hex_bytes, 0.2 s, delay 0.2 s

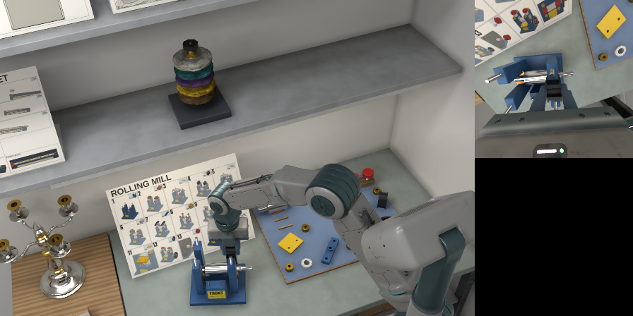R -100 1253 955, 1 100 0, 100 -1 0, 29. Base. Camera 1417, -4 68 73, 100 6 0

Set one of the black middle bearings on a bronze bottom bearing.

8018018DC800800800FF2800800800
